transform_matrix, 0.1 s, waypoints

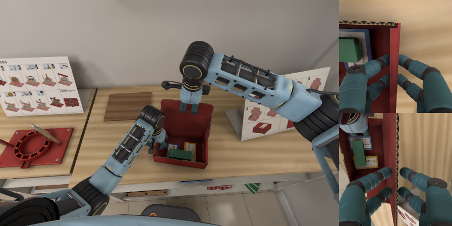R 477 -27 262, 20 -1 -98, 98 -4 20, 11, tips 19 -13 131, 19 14 131, -19 12 131, -19 -14 131. L 408 95 48, 0 0 -100, 3 100 0, 2, tips 18 7 130, 19 -11 131, -19 -12 131, -19 7 130. Base. Head 6 54. Camera 127 7 689, 58 6 -81, 10 -99 0
right matrix: 0.037 0.978 0.204 0.477 0.999 -0.036 -0.008 -0.027 -0.001 0.204 -0.979 0.262; gripper: 0.011; thumb: 0.019 -0.013 0.131; index: 0.019 0.014 0.131; middle: -0.019 0.012 0.131; ring: -0.019 -0.014 0.131
left matrix: -1.000 0.027 0.001 0.408 0.027 1.000 0.001 0.095 -0.001 0.001 -1.000 0.048; gripper: 0.002; thumb: 0.018 0.007 0.130; index: 0.019 -0.011 0.131; middle: -0.019 -0.012 0.131; ring: -0.019 0.007 0.130
base: 0.000 0.000 0.000
head: 0.102 0.940

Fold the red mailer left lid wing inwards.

right matrix: 0.045 0.978 0.203 0.476 0.999 -0.044 -0.010 -0.028 -0.001 0.203 -0.979 0.259; gripper: 0.000; thumb: 0.019 -0.007 0.131; index: 0.019 0.008 0.131; middle: -0.019 0.004 0.131; ring: -0.019 -0.008 0.131
left matrix: -0.999 0.033 -0.003 0.408 0.033 0.999 0.004 0.094 0.003 0.004 -1.000 0.047; gripper: 0.000; thumb: 0.019 -0.020 0.113; index: 0.019 0.028 0.102; middle: -0.019 0.027 0.103; ring: -0.019 -0.025 0.108
head: 0.098 0.937
